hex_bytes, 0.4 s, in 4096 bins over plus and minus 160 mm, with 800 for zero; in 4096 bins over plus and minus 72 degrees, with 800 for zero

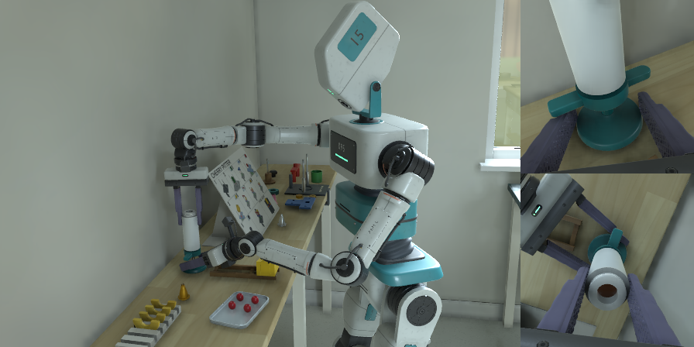R -242 577 1608, 0 100 0, -100 0 4, 48. L -242 716 1607, -74 42 52, 57 0 82, 78. Base. Camera 739, -1 26 97, 100 4 0

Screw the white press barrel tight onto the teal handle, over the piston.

8018018048047FED20BFB80080080080080080079E800800800
